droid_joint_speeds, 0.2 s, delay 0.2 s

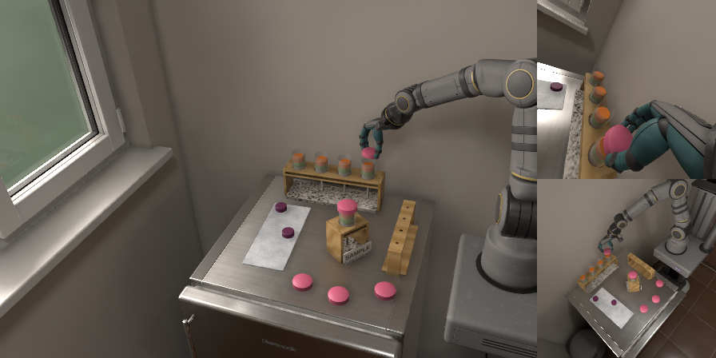R joints 85 13 49 112 -11 21 14, 444 -264 183, 11 12 -99, 75 -66 0, 42, tips 13 9 105, 18 63 105, 3 64 105. Torso joints 574. Base. Camera 177 933 906, 37 -75 -55, -92 -39 -8

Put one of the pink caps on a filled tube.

[-0.22, 0.10, -0.21, 0.05, -0.20, -0.15, 0.19, 0.66, 0.000, 0.000, 0.000, 0.000, 0.000, 0.000, 0.000, 0.000, 0.000, 0.000, 0.000, 0.000, 0.00]
